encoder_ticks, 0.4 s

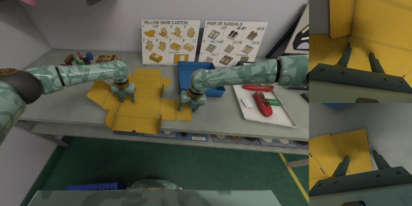R joints 106 35 -122 99 112 -69 86, 490 -177 14, 0 5 -100, -9 -99 -5, 70. L joints 92 28 -101 79 112 -89 74, 555 157 15, 0 0 -100, -8 -100 0, 53. Torso joints 286. Base. Head 0 52. Camera 159 0 495, 62 0 -79, 0 -100 0
3251,2442,661,3176,3317,1264,3026,70,3090,2361,904,2947,3321,1036,2892,53,286,0,0,2048,2047,2640

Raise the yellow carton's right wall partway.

3247,2429,670,3170,3322,1271,3028,70,3077,2362,906,2939,3317,1049,2878,53,286,0,0,2048,2049,2640
